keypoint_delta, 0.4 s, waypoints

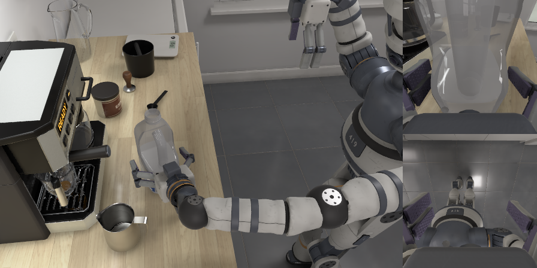R 245 449 738, 0 100 0, -11 0 99, 120. L -111 666 581, -43 26 86, 90 0 45, 120. Camera 1648, 0 70 71, 100 0 0

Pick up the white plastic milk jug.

R500500500 L498501503500500500500499499
